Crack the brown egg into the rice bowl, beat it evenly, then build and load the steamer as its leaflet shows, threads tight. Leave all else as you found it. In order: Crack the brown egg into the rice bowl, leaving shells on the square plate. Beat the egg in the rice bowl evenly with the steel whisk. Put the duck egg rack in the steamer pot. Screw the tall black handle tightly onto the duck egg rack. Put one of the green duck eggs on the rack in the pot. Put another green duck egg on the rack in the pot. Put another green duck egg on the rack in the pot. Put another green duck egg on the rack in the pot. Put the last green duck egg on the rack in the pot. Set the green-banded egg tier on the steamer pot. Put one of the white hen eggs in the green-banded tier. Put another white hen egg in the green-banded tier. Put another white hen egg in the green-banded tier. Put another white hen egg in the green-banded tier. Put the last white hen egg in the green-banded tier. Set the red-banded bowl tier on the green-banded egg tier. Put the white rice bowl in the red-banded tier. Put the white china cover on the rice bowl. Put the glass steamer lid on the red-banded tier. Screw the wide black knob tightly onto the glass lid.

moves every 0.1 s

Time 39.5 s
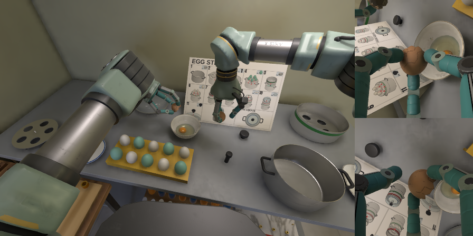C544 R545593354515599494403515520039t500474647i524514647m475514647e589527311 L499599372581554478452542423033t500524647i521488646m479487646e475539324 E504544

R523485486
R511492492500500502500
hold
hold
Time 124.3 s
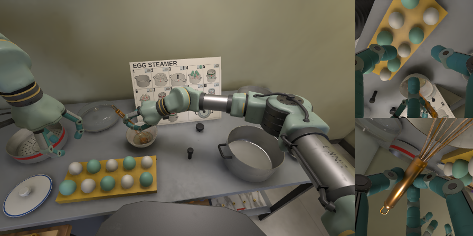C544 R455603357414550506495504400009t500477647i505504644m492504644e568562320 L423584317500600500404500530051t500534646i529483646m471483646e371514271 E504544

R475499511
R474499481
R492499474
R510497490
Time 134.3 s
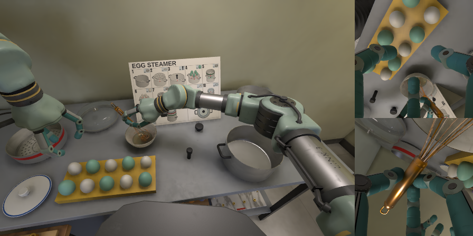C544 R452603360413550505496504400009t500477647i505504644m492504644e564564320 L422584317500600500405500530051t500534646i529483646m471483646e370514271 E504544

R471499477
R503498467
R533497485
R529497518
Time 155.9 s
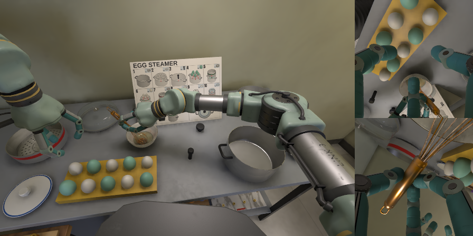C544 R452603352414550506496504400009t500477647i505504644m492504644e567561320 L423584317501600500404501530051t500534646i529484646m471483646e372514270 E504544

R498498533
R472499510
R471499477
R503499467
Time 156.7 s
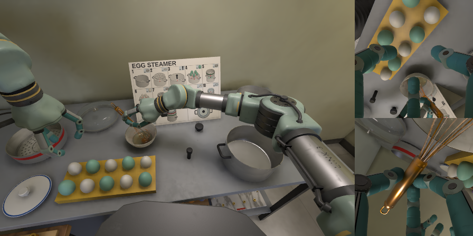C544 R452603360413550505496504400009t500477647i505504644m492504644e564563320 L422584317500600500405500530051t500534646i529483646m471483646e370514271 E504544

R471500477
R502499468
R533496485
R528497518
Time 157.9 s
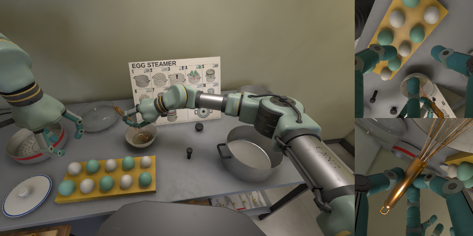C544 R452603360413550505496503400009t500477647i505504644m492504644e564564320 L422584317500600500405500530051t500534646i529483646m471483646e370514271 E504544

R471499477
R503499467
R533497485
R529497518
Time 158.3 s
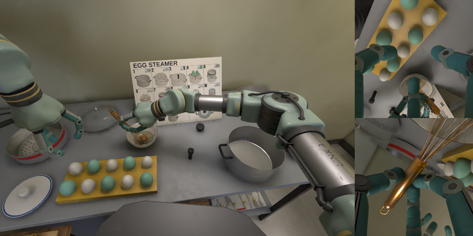C544 R454603353414550506496504400009t500477647i505504644m492504644e567561320 L423584317501600500404501530051t500534646i529484646m471483646e372514270 E504544

R499498533
R473499510
R471500477
R503498467
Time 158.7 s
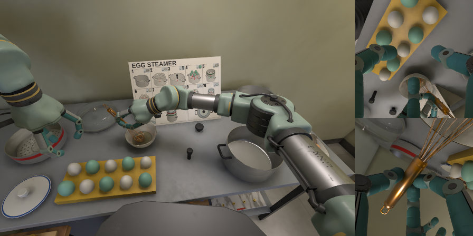C544 R447604354414550505496503400009t500477647i505504644m492504644e560563319 L422584317500600500404501530051t500534646i529484646m471483646e371514270 E504544

R533497485
R529497518
R499498532
R475499511
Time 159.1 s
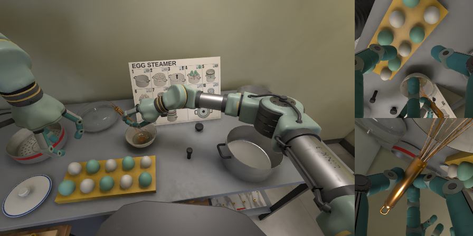C544 R452603360413550505496503400009t500477647i505504644m492504644e564564320 L422584317500600500405500530051t500534646i529484646m471483646e370514271 E504544

R474499481
R492499474
R510497490
R517497504
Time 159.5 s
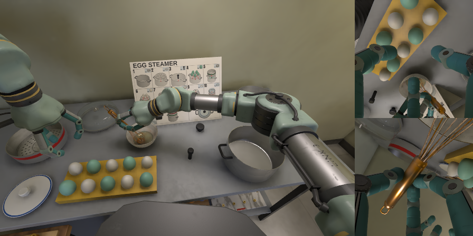C544 R450603355414550506496504400009t500477647i505504644m492504644e563562320 L423584317501600500404501530051t500534646i529484646m471483646e371514270 E504544

hold
hold
hold
hold
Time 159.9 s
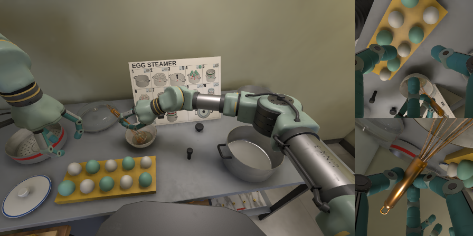C544 R451603356414550505496503400009t500477647i505504644m492504644e563563320 L422584317500600500404500530051t500534646i529484646m471483646e371514270 E504544

hold
hold
hold
hold
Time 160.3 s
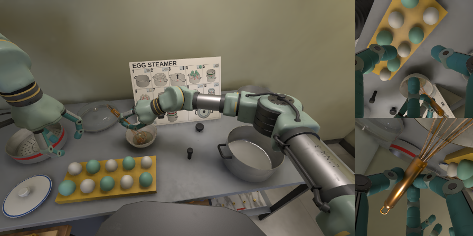C544 R451603356414550505496504400009t500477647i505504644m492504644e564562320 L423584317500600500404500530051t500534646i529484646m471483646e371514270 E504544

hold
hold
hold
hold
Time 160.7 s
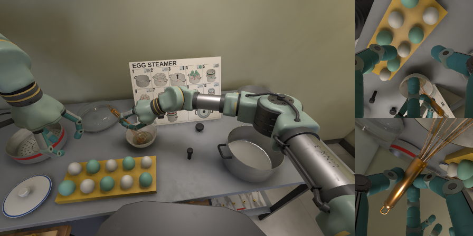C544 R451603356414550505496503400009t500477647i505504644m492504644e564562320 L423584317500600500404500530051t500534646i529484646m471483646e371514270 E504544

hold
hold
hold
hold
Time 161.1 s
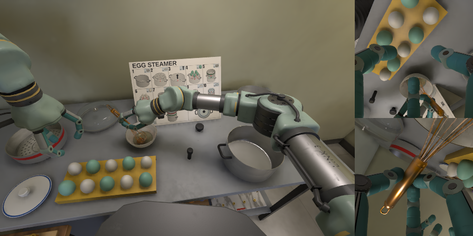C544 R451603356414550505496503400009t500477647i505504644m492504644e564562320 L423584317500600500404500530051t500534646i529484646m471483646e371514270 E504544

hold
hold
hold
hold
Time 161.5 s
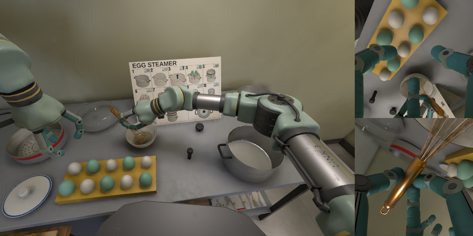C544 R451603356414550505496503400009t500477647i505504644m492504644e564562320 L423584317500600500404500530051t500534646i529484646m471483646e371514270 E504544

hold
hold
R499499509
R497499514
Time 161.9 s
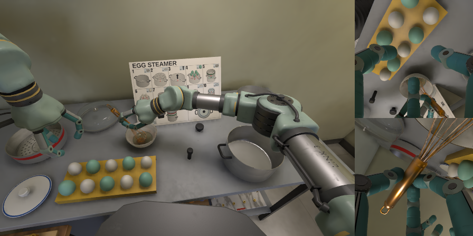C544 R451603357414550505496504400009t500477647i505504644m492504644e563563320 L423584317500600500404500530051t500534646i529484646m471483646e371514270 E504544

R489499498
R486498475
R508498472
R533497490
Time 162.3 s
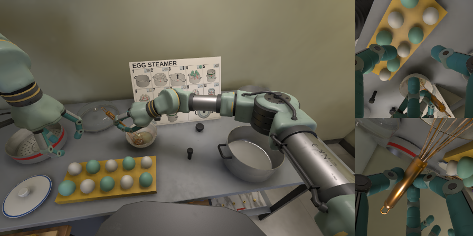C544 R450603352414550505496504400009t500477647i505504644m492504644e562561320 L423584317500600500404500530051t500534646i529484646m471483646e371514270 E504544

R526498519
R497498532
R472499509
R472499477
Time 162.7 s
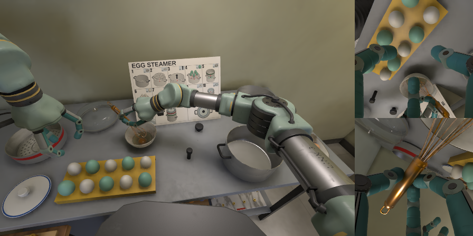C544 R448603359414550505496503400009t500477647i505504644m492504644e560564319 L422584317500600500404500530051t500534646i529484646m471483646e370514270 E504544

R504499467
R534497485
R529498518
R498498533
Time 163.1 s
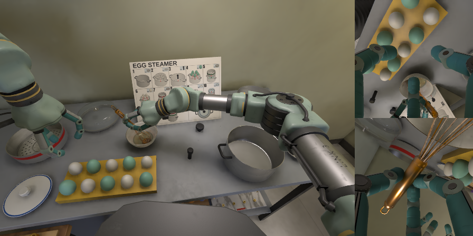C544 R455603357414550506495504400009t500477647i505504644m492504644e568562320 L423584317500600500404500530051t500534646i529484646m471483646e371514271 E504544

R472499510
R471499477
R503498467
R533497485
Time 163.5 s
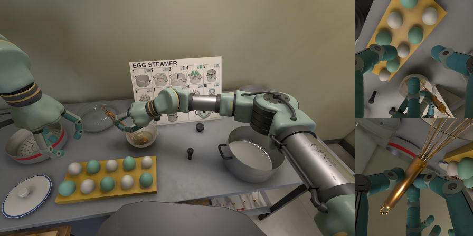C544 R449603352414550505496504400009t500477647i505504644m492504644e562561320 L423584317501600500404501530051t500534646i529484646m471483646e372514270 E504544

R529497518
R499498532
R472500510
R471500477
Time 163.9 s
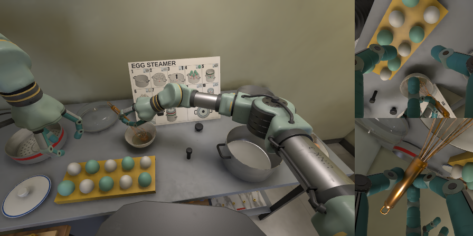C544 R448604359414550505496503400009t500477647i505504644m492504644e560564319 L422584317500600500405500530051t500534646i529484646m471483646e370514270 E504544

R503499468
R534496485
R529497518
R499498532
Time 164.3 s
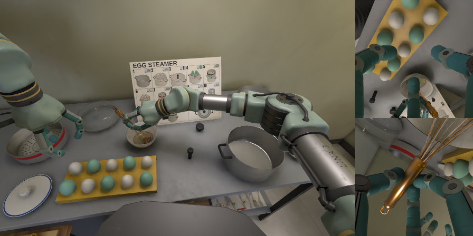C544 R455603355414550506495504400009t500477647i505504644m492504644e569562320 L423584317500600500404500530051t500534646i529484646m471483646e371514271 E504544

R472500510
R471499477
R503499467
R533497485
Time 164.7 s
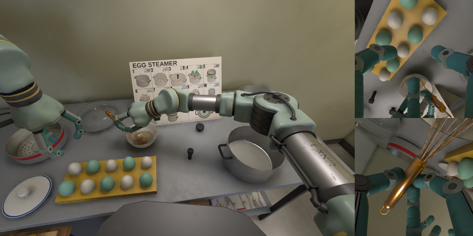C544 R449604352414550505496504400009t500477647i505504644m492504644e562561320 L423584317501600500404501530051t500534646i529484646m471483646e372514270 E504544

R529498518
R499497532
R472499510
R471499477
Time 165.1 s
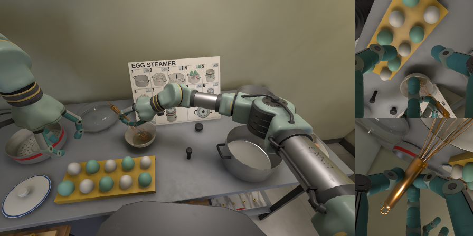C544 R448603359413550505496503400009t500477647i505504644m492504644e560564319 L422584317500600500405500530051t500534646i529484646m471483646e370514270 E504544

R503499468
R534497485
R529497518
R499498532
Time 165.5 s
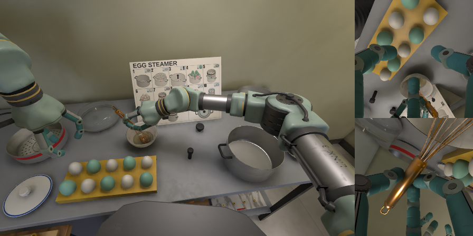C544 R455603355414550506495504400009t500477647i505504644m492504644e569562320 L423584317500600500404500530051t500534646i529484646m471483646e371514271 E504544

R472499510
R471500477
R503499467
R533497485
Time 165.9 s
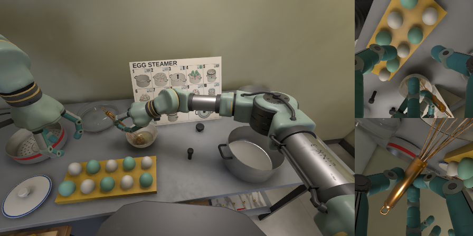C544 R449604352414550505496504400009t500477647i505504644m492504644e562561320 L423584317501600500404501530051t500534646i529484646m471483646e372514270 E504544

R529497518
R499498533
R475499511
R474499481
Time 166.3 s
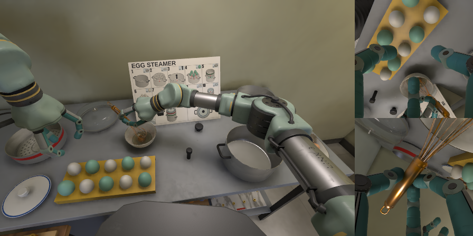C544 R449604359413550505496503400009t500477647i505504644m492504644e560564319 L422584317500600500405500530051t500534646i529484646m471483646e370514270 E504544

R492499474
R510497490
R517497504
hold
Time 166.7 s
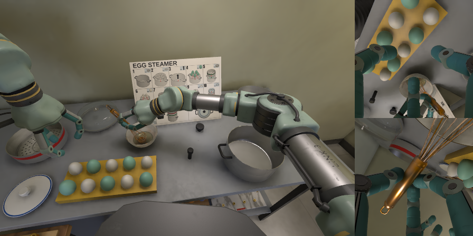C544 R451603356414550505496504400009t500477647i505504644m492504644e563562320 L423584317500600500404500530051t500534646i529484646m471483646e371514271 E504544

hold
hold
hold
hold
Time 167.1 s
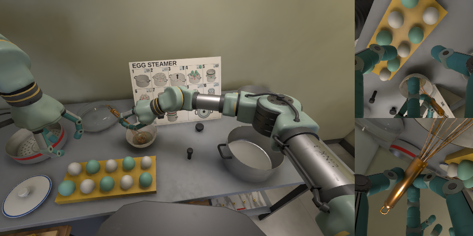C544 R451603356414550505496503400009t500477647i505504644m492504644e563563320 L423584317500600500404500530051t500534646i529484646m471483646e371514270 E504544

hold
hold
hold
hold
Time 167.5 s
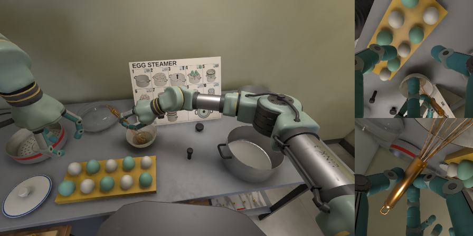C544 R451603356414550505496503400009t500477647i505504644m492504644e563563320 L423584317500600500404500530051t500534646i529484646m471483646e371514270 E504544

hold
R500498508
R499497513
R491497498
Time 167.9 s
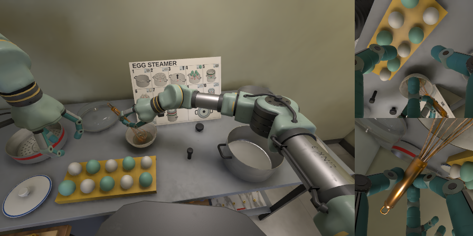C544 R451603358414550505496504400009t500477647i505504644m492504644e562563320 L423584317500600500404500530051t500534646i529484646m471483646e371514270 E504544

R488497475
R508498472
R533498489
R526499519
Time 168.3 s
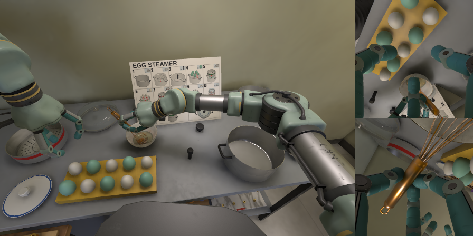C544 R455603353414550506496504400009t500477647i505504644m492504644e567561320 L423584317501600500404500530051t500534646i529484646m471483646e371514271 E504544

R497498532
R472499510
R472499477
R504499467
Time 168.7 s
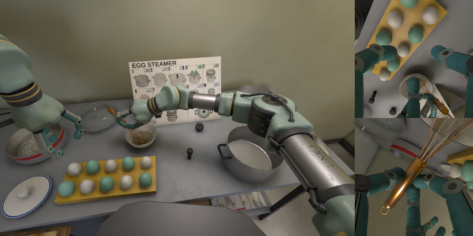C544 R448603356414550505496503400009t500477647i505504644m492504644e560563319 L422584317500600500404500530051t500534646i529484646m471483646e371514270 E504544

R533497485
R528497518
R498498533
R472499510
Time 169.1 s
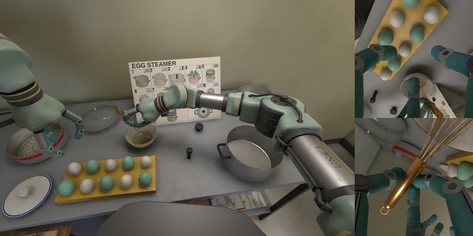C544 R454603359414550506496504400009t500477647i505504644m492504644e564563320 L423583317500600500404500530051t500534646i529484646m471483646e370514271 E504544

R472500476
R503499467
R534497485
R528497518
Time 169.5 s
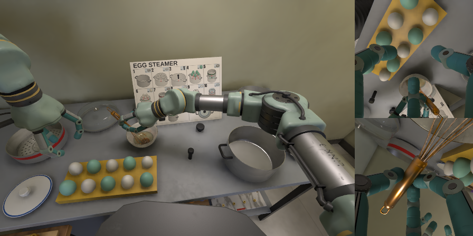C544 R455603353414550506496504400009t500477647i505504644m492504644e567561320 L423584317501600500404501530051t500534646i529484646m471483646e372514271 E504544

R499497533
R472499510
R471500477
R503499467
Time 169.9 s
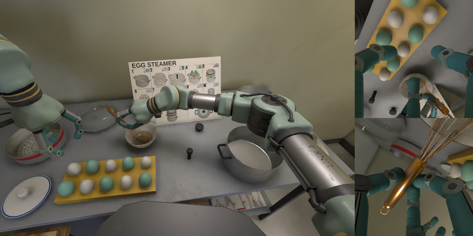C544 R447603354414550505496503400009t500477647i505504644m492504644e560563319 L422584317500600500404501530051t500534646i529484646m471483646e371514270 E504544

R534497485
R529497518
R499498532
R472499510
